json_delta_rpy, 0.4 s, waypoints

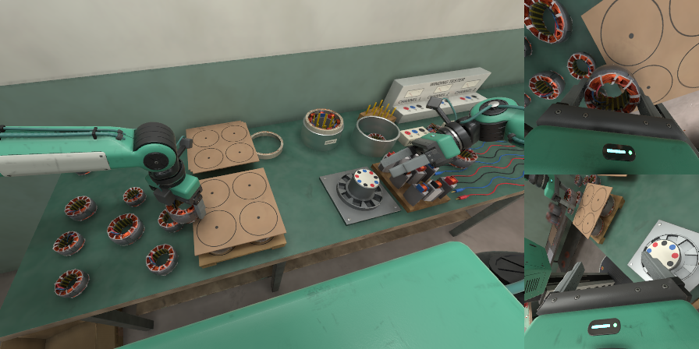R 388 -434 214, 13 78 -61, 64 -54 -55, 110. L 459 92 136, -1 1 -100, -61 -79 0, 87. Base. Head -16 50. Camera 129 -22 612, 62 -17 -77, -27 -96 0

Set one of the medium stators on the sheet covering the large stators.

{"right": {"position": {"x": 20.8, "y": -102.9, "z": 24.2}, "rotation": {"roll": -21.4, "pitch": -10.8, "yaw": 12.5}}, "left": {"position": {"x": 46.4, "y": -141.8, "z": 17.0}, "rotation": {"roll": -0.3, "pitch": -0.2, "yaw": 0.0}, "grip": 0.70}, "base": {"forward": 0.2, "left": 0.0, "turn_left": 0.0}}
